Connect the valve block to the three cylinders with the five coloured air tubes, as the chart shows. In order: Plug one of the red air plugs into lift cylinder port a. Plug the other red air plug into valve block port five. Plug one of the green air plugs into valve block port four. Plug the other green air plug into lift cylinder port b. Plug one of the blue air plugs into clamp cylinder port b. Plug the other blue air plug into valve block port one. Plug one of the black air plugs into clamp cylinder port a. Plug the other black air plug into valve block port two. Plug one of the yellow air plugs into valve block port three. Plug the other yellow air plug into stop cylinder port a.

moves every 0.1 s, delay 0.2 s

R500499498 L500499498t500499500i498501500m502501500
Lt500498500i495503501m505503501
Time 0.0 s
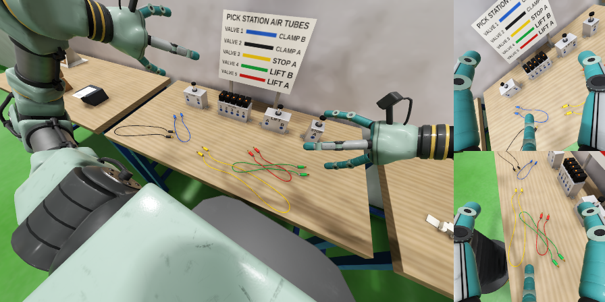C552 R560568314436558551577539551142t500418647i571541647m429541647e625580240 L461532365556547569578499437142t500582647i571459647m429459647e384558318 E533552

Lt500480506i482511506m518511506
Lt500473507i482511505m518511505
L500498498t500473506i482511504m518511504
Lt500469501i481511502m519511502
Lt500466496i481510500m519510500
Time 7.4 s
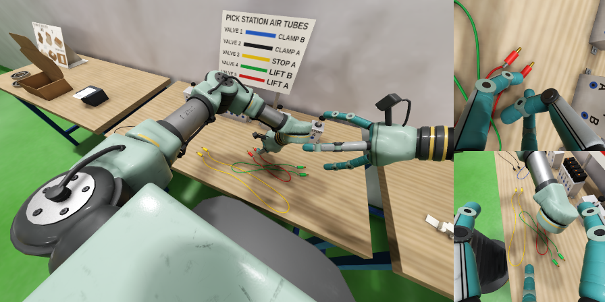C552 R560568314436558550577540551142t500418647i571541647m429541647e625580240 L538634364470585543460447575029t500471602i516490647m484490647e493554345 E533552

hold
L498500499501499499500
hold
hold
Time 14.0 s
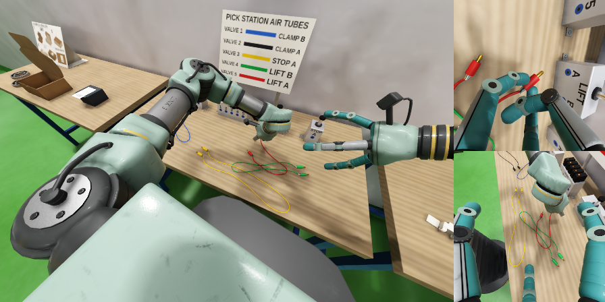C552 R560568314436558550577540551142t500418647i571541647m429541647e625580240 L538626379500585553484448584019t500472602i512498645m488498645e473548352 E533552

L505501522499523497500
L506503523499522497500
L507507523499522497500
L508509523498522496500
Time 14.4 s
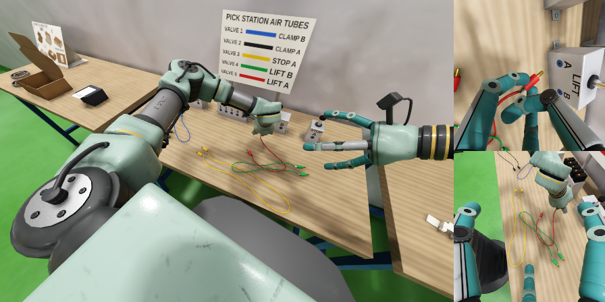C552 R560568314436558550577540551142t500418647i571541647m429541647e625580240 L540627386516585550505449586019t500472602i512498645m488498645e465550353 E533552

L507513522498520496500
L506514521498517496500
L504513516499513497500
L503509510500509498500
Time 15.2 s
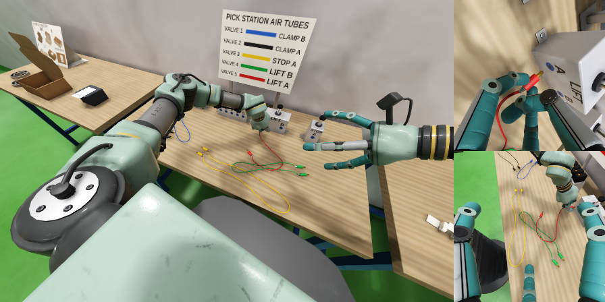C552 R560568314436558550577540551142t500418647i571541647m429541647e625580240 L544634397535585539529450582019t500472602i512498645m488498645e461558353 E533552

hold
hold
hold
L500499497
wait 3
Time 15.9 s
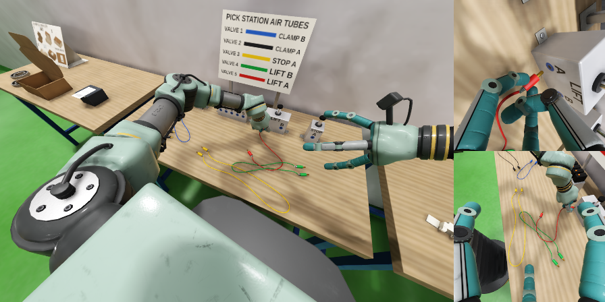C552 R560568314436558550577540551142t500418647i571541647m429541647e625580240 L544634397535585540529450582019t500472602i512498645m488498645e461558353 E533552

L499498499
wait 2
L501498502
L503498505
L504498507
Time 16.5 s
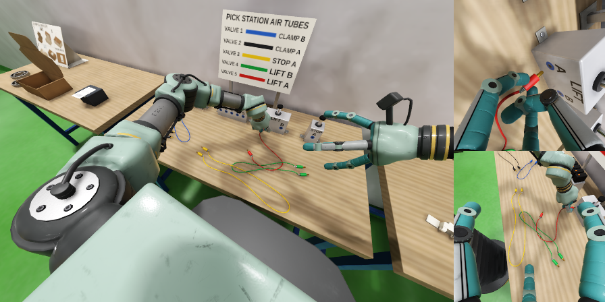C552 R560568314436558550577540551142t500418647i571541647m429541647e625580240 L545634397535585540529450582019t500472602i512498645m488498645e461558353 E533552

L504499506e512500499
L503499505
L503498504
L502498504
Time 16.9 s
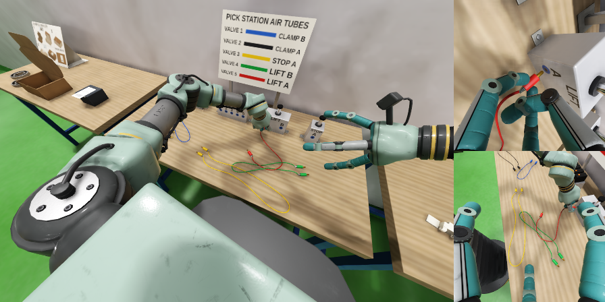C552 R560568314436558550577540551142t500418647i571541647m429541647e625580240 L546634400535585539529450582019t500472602i512498645m488498645e464557352 E533552

L502497504
L501498503
hold
hold
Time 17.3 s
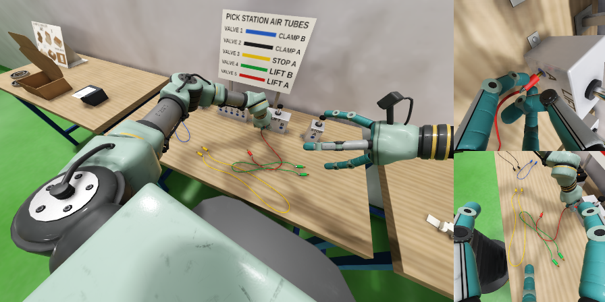C552 R560567314436558550577540551142t500418647i571541647m429541647e625579240 L547634401535585539529450582018t500472602i511498645m488498645e465557352 E533552

hold
L500498501
L500498502500500501500
L502498502503501507500
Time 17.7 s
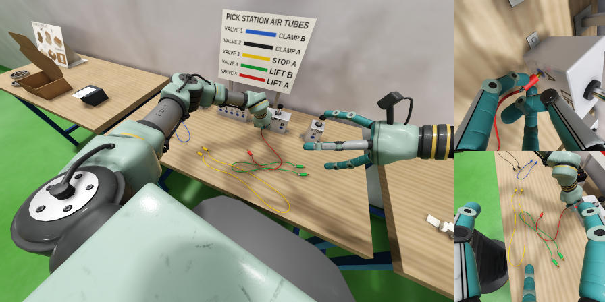C552 R560567314436558550577540551142t500418647i571541647m429541647e625579240 L547634401535585539529450582018t500472602i511498645m488498645e466557352 E533552

L503498501506501514500
L505498500510500519500
L504497500510500519500
L502498501505500508500
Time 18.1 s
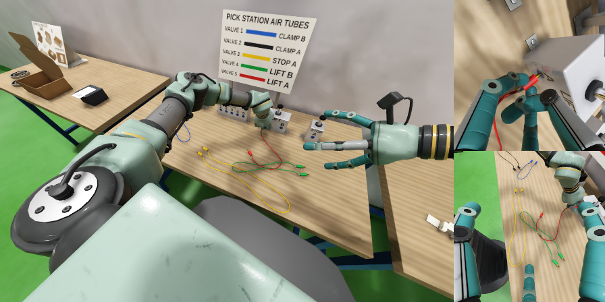C552 R560567314436558550577540551142t500418647i571541647m429541647e625579240 L548634402525587543535451579019t500472602i511497645m488497645e473555352 E533552

L499497503498500494500
L496499504492499484500
L495499504490499480500
L496498503493500485500
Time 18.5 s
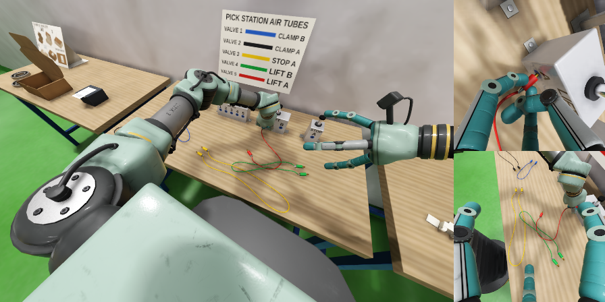C552 R560567314436558550576540551142t500418647i571541647m429541647e624579240 L548633403523587544536450579019t500472602i511497645m488497645e473555352 E533552

hold
hold
hold
hold
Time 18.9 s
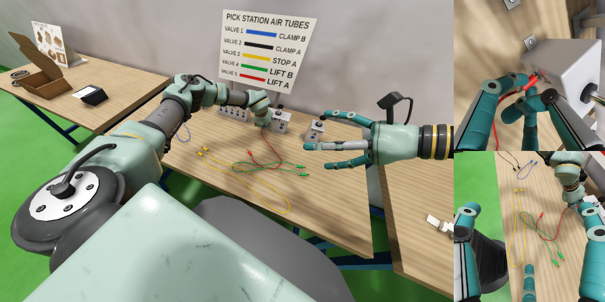C552 R560567314436558550577540551142t500418647i571541647m429541647e625580240 L548633403535585539529451582019t500472602i511497645m488496645e467558352 E533552

Lt500500498i503497499m497497499
Li507496499m493496499
Li508496499m493496499
Li509496499m492496498
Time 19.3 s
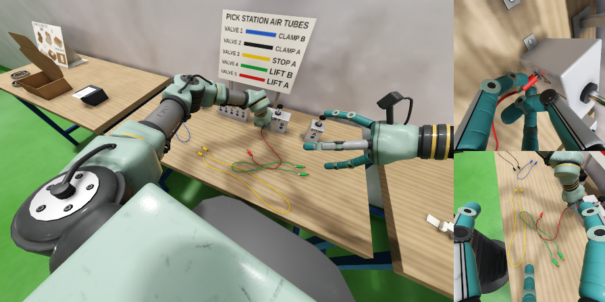C552 R560567314436558550577540551142t500418647i571541647m429541647e625580240 L548633403535585539529451582021t500472601i512495645m487495645e467558352 E533552

Li503497501m497497501
Lt500500501i499498502m500498502
Lm503500502
Lt500500502m503500502
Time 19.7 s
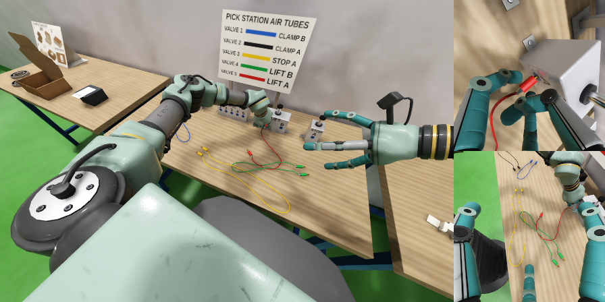C552 R560567314436558550577540551142t500418647i571541647m429541647e625579240 L548633403535585539529451582032t500472600i520491645m480490645e467558352 E533552

Li498500501
hold
Lm501500500
hold
hold
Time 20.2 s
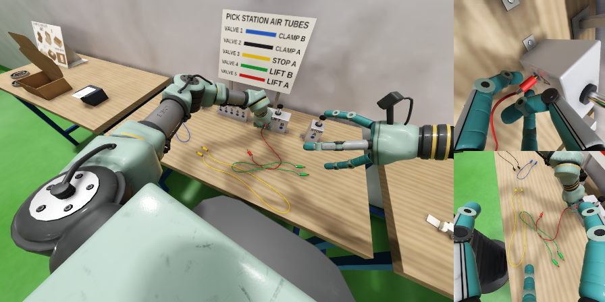C552 R560567314436558550577540551142t500418647i571541647m429541647e625579240 L548633403535585539529451582029t500472602i517490647m483490647e467558352 E533552

L498499494
L496500489
L495500488499499500500
L496500490
hold
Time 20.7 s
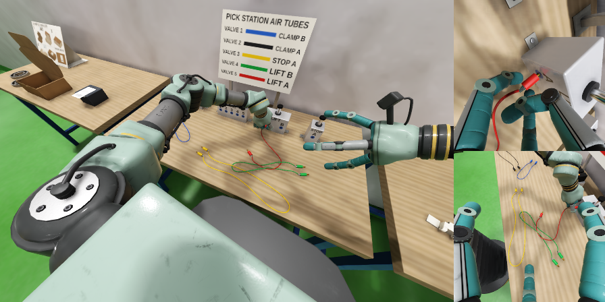C552 R560567314436558550577540551142t500418647i571541647m429541647e625579240 L547634401535585539529451582029t500472602i517490647m483490647e466558352 E533552

hold
hold
hold
Li489506497m510506498
hold
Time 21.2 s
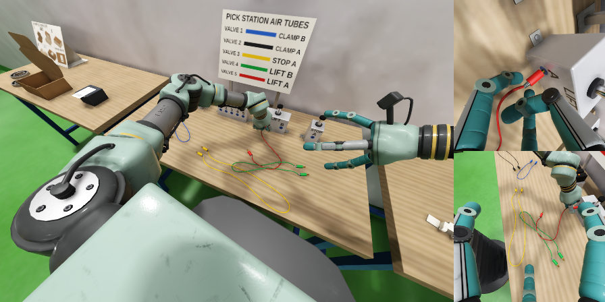C552 R560567314436558550577540551142t500418647i571541647m429541647e625579240 L547634400534586538529451583029t500472602i517490647m483490647e465558352 E533552

Li489506497m511506497
Li491505497m510505497
Li489506496m512506495
Li488506495m512506495
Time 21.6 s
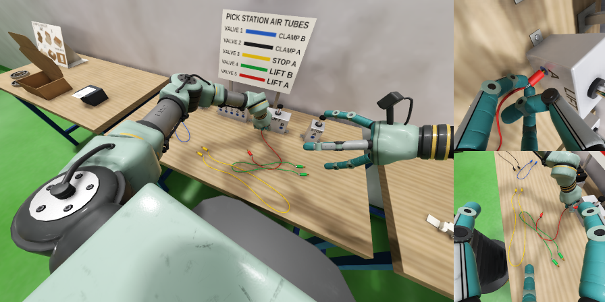C552 R560567314436558550577540551142t500418647i571541647m429541647e625579240 L547634400534586538529452583018t500472602i509495645m490495646e465558352 E533552

Lt500500499i486506493
Lt500500497i483506490
Lt500500498i482505490m512504494
Li482504489
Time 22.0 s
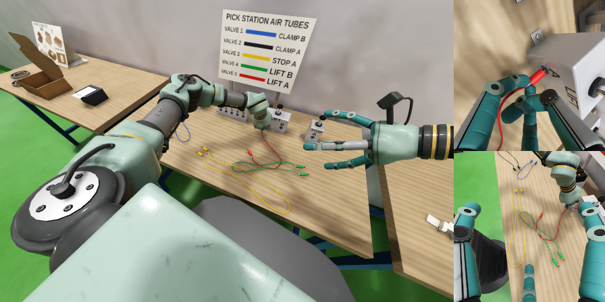C552 R560567314436558550577540551142t500418647i571541647m429541647e625579240 L547634400534586538529452583016t500472602i508497646m490497647e465558353 E533552

hold
hold
L501498503
L502498507501500499500
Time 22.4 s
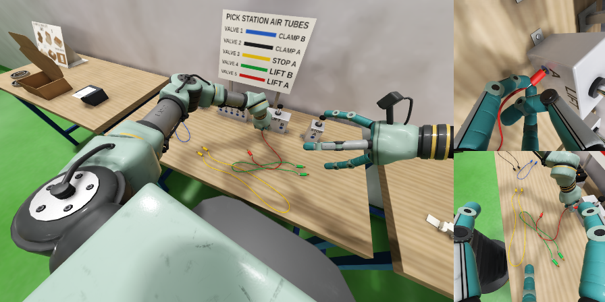C552 R560567314436558550577540551142t500418647i571541647m429541647e625579240 L547634400534586538529452583015t500472600i507497645m489497647e465558353 E533552

L503497510
L504496512
L504496513i493507495
L505496513502500501500t500500499i491513492
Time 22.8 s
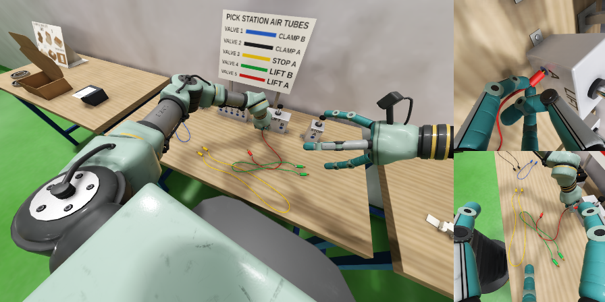C552 R560567314436558550577540551142t500418647i571541647m429541647e625580241 L547634401535586538529452583017t500472600i506494645m489495647e465558353 E533552

L506497513505500507500i490519490
L507497511509500513500i491520490
L508496510512500518500t500500501
L507496510512500518500
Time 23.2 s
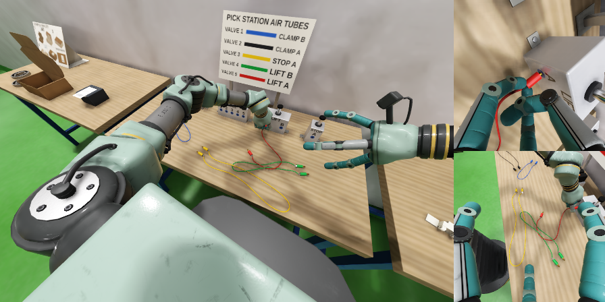C552 R560567315436558551577539551142t500418647i571541647m429541647e626580242 L548634403531587539531452582021t500472599i507490646m490490648e471558353 E533552

L505496511506500507500
L502498510499500494500
L499497511494500483500
L498497511493500479500
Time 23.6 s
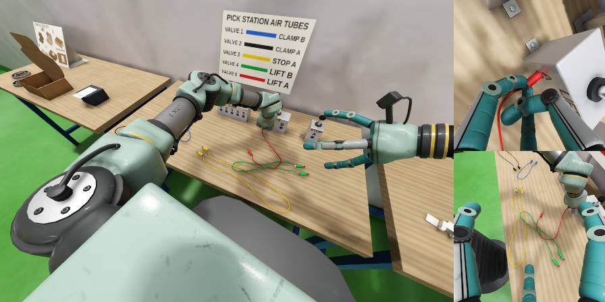C552 R560567315436558551577540551142t500418647i571541647m429541647e625580242 L548634404516588545539452578019t500472600i509493646m491491647e478555352 E533552

L498498507495500484500
L498499501
L498500497e491499501
L498500494
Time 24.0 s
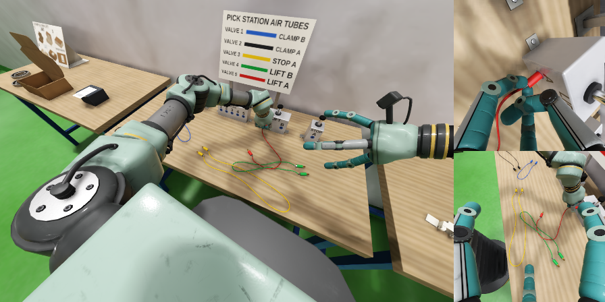C552 R560567315436558551577539551142t500418647i571541647m429541647e626580241 L548634403532587538530452583018t500472600i508493645m491491647e470559353 E533552

L498499494
L498498495t500500501m512503494
Li490510492m512500495
Li490509491
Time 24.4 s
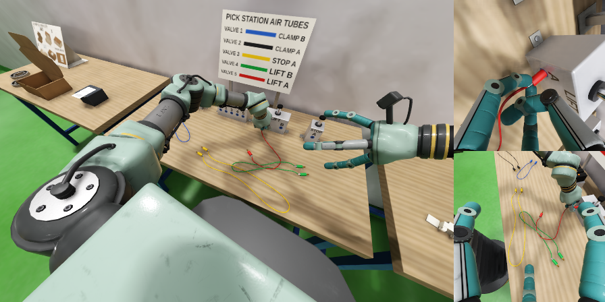C552 R560567314436558550577540551142t500418647i571541647m429541647e625579240 L547635400534586538529452583015t500472600i509503643m491499646e465558352 E533552

Lt500500501i490510491
Li490510491
hold
Lt500500498i507497502m493496500
